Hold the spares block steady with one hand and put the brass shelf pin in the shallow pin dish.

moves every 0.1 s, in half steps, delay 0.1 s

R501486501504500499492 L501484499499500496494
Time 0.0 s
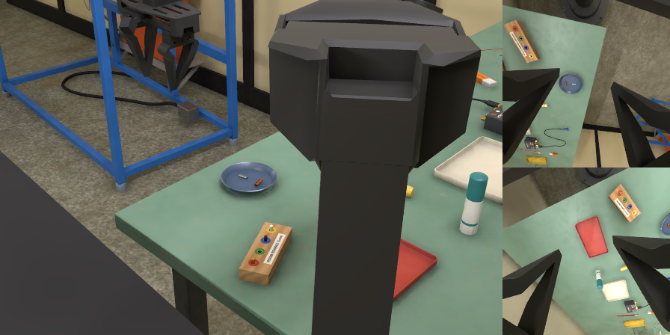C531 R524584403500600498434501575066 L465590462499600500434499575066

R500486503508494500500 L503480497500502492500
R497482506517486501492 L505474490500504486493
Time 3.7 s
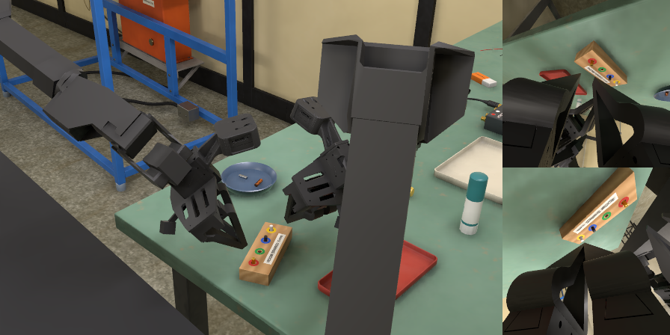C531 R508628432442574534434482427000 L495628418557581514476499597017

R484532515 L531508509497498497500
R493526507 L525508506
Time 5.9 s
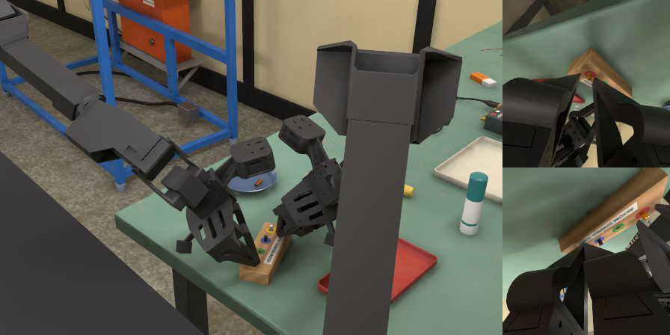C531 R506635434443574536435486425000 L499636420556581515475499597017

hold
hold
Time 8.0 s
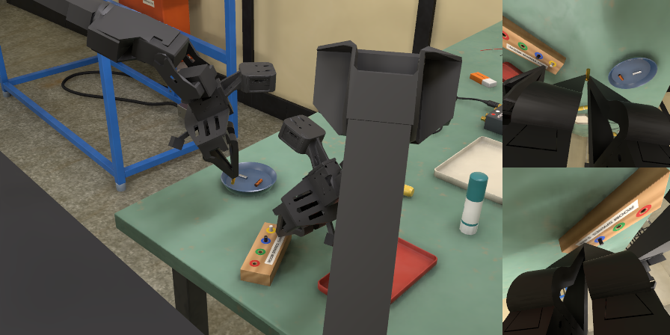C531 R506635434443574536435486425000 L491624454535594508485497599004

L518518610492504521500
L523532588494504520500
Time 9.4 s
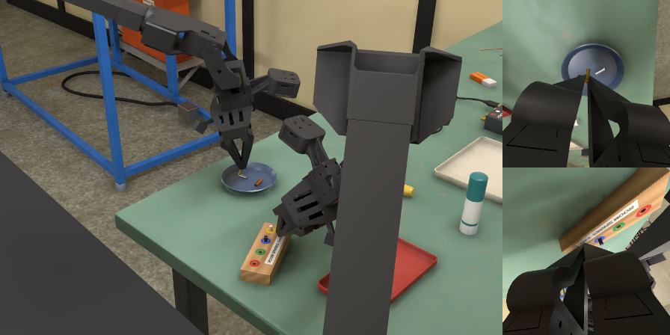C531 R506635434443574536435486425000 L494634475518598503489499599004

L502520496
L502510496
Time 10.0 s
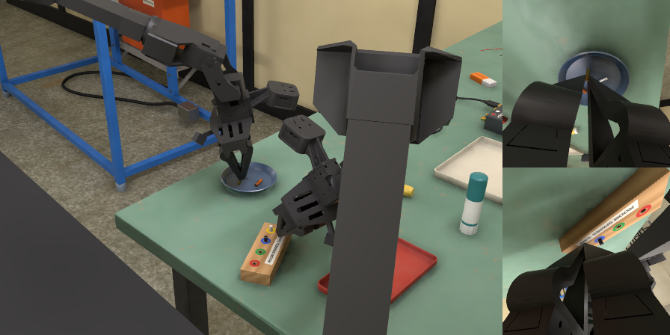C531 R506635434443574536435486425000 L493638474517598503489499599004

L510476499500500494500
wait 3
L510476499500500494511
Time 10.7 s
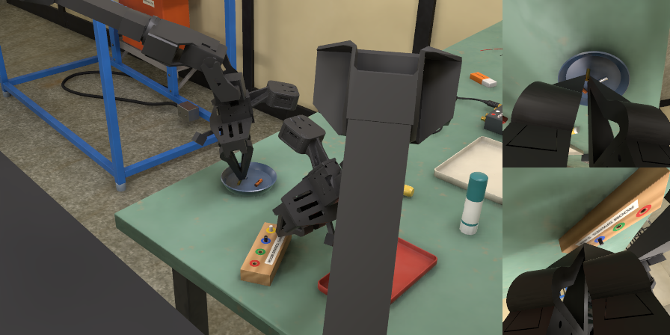C531 R506635434443574536435486425000 L493638474517598503489499599014

hold
L510470499
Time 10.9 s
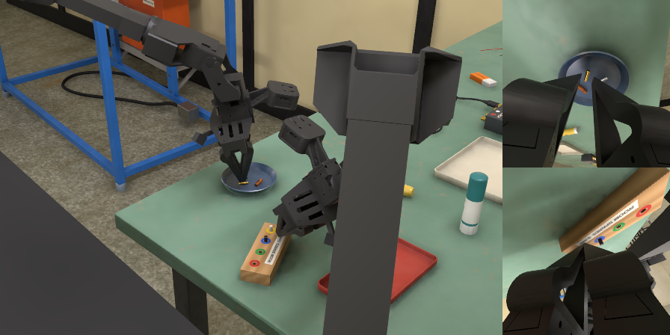C531 R506635434443574536435486425000 L493638474517598503489499599015

L509452497
R500496497 L507424499497500491500
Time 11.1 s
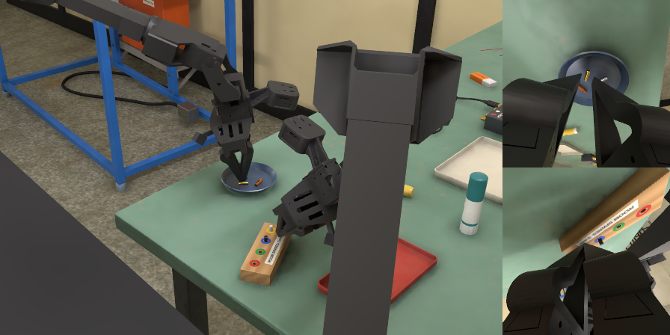C531 R506635434443574536435486425000 L493638474517598503489499599015

R501466504504500499500 L506384503498500489500
R501432504507500499500 L500346511498500486526
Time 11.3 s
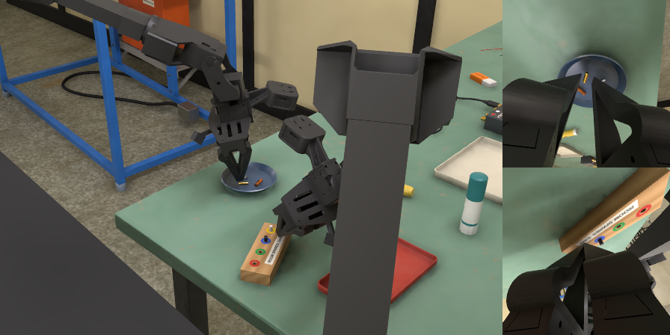C531 R506635434443574536435486426000 L492637474516599503489499599015

R503394497509500497500 L484338524
R506362483511500498513 L472356529499500490540
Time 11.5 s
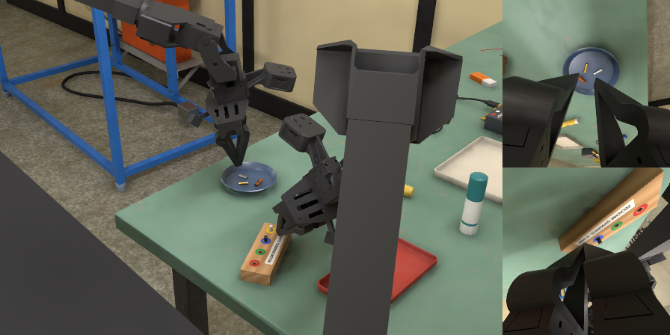C531 R506633433443574535435485426000 L491628475517598502490500599036

R510360464 L468394527499500493525
R513380449507500499540 L472430520
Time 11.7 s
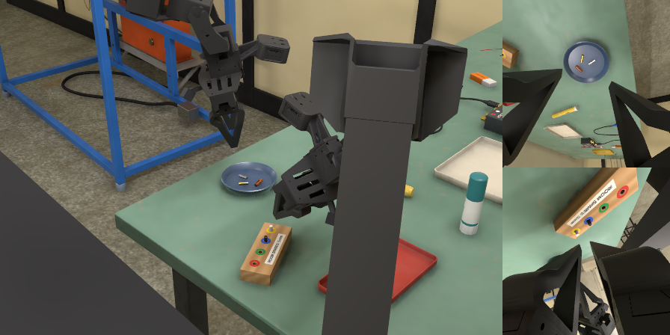C531 R506624432443574537434487426013 L489619477519598502490500599066

R513410452506500497540
R510438466504500499523 L494460503
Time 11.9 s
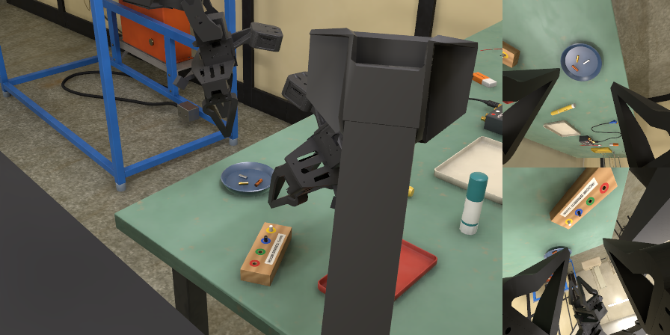C531 R507616428444574537434487426052 L487617479518598502490500599066

R505460482 L500462500
R502470490
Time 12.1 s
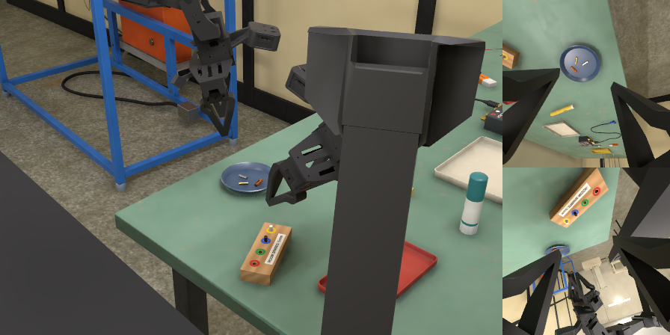C531 R507613425444574537434488425066 L486617479518598502490500599066

hold
hold
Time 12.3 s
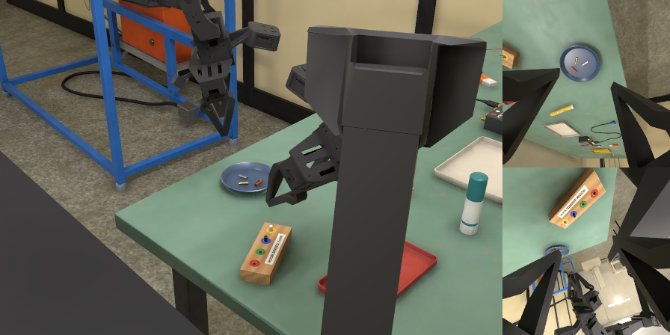C531 R507613424444574537435487425066 L486616479518598502490500599066

hold
hold
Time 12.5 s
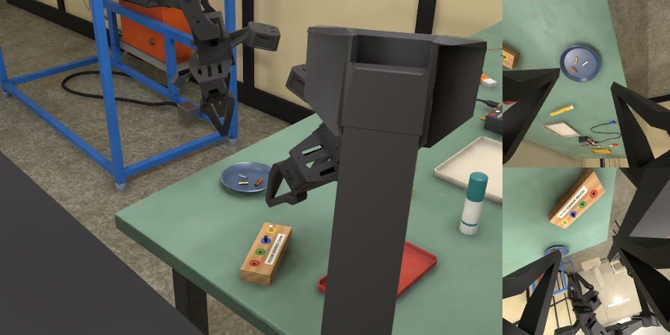C531 R507613424444574537435487425066 L486616479518598502490500599066

hold
hold
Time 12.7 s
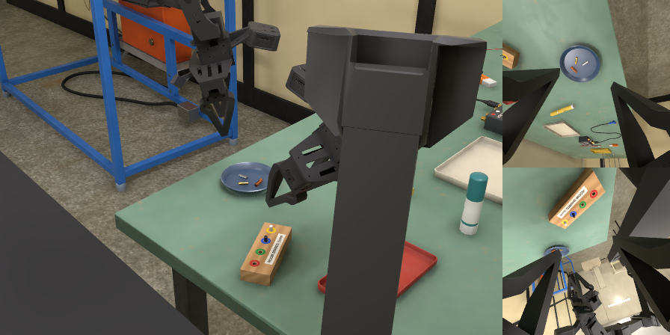C531 R507613424444574537435487425066 L486616479518598502490500599066

hold
hold
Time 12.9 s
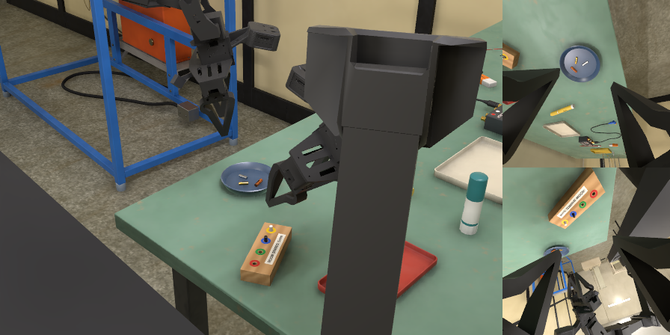C531 R507613424444574537435487425066 L486616479518598502490500599066

hold
hold
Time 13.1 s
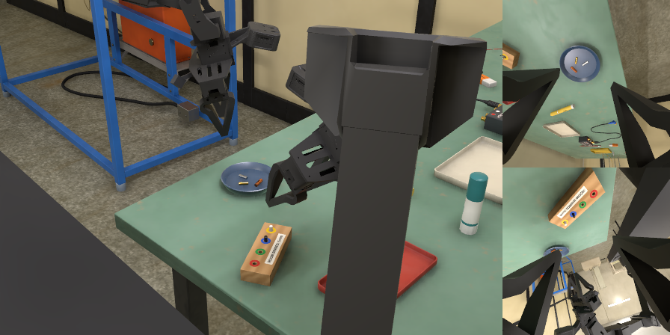C531 R507613424444574537435487425066 L486616479518598502490500599066

done
